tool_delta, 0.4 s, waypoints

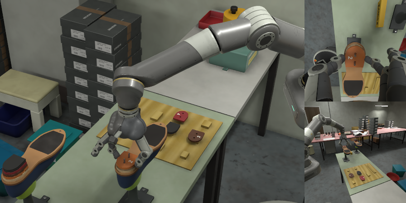R -61 1031 1167, -3 100 1, -88 -3 47, 56, tips 0 -41 176, 30 100 175, 0 38 178, -30 106 172. Base. Camera 1273, 1 57 82, 100 -2 0

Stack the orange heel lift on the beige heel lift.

R500500503500500500485t500509498i500500500m500487497r500500500 B500500500
